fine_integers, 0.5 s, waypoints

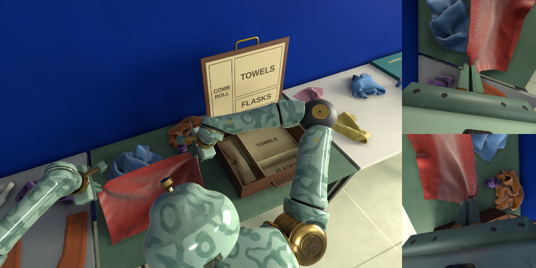R 508 -117 217, 33 21 -92, 94 0 33, 3. L 506 248 217, 33 -14 -93, -94 -1 -33, 4. Base. Camera 8 25 924, 62 -21 -75, -37 -93 -5
50816,-11650,21657,20743,21587,5878,270,50566,24835,21693,-20771,21016,-5040,372,0,0,0

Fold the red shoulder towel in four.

49471,-12984,29055,19954,21044,6824,297,48918,24399,29013,-20111,20430,-6002,0,0,-1,1
